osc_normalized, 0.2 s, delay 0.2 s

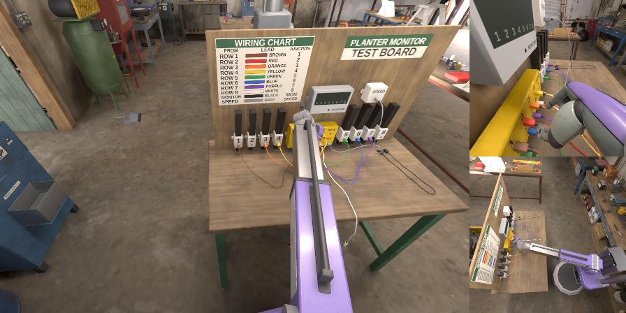R 846 -405 1036, 59 -8 -80, -26 -96 -10, 14, tips 14 26 122, 15 77 123, 7 34 78, -8 30 72, -17 31 63. Base. Camera 38 154 1692, 72 -14 -67, -19 -98 0

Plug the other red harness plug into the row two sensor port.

[0.000, 0.000, 0.000, 0.000, 0.000, 0.000, 0.70, 0.000, 0.000, 0.000, 0.001, -0.013, 0.002, -0.003, 0.005, 0.008, -0.002, 0.004, 0.007, -0.001, 0.002, 0.006, 0.000, 0.000, 0.000]
